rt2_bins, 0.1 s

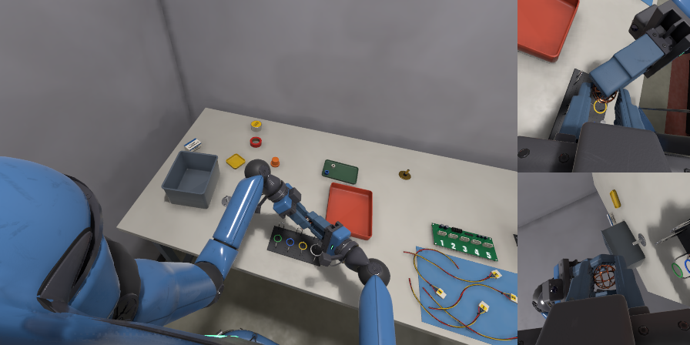R 511 38 161, 48 85 -20, -27 -7 -96, 27. L 504 56 160, -1 -74 -68, -93 -24 27, 31. Base. Camera 100 32 862, 57 26 -78, 41 -91 0

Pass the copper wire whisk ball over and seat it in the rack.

0 128 128 128 128 128 128 199 128 128 128 128 128 128 134 128 128 128
